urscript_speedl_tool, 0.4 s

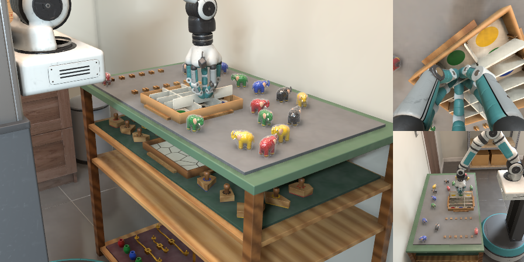R 24 453 1398, 4 100 1, -56 2 83, 10, tips 0 -10 145, 11 -3 147, 7 12 147, -8 12 146, -10 -3 148. Base. Camera 522, 0 38 92, 100 0 0

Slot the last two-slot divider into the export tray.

speedl(in_tool([0.006, 0.000, 0.005, 0.01, 0.02, 0.00]), a=5)
rq_move(255)
set_thumb([0.000, 0.000, 0.000])
set_index([0.000, 0.000, 0.000])
set_middle([0.000, 0.000, 0.000])
set_ring([0.000, 0.000, 0.000])
set_little([0.000, 0.000, 0.000])
set_base([0.000, 0.000, 0.000])
